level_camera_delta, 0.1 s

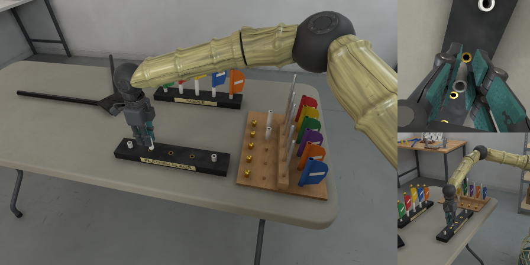R -210 564 614, 0 100 0, 24 0 97, 16. Camera 1394, -3 66 75, 100 5 0

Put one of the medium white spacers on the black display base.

R495503504500500500484
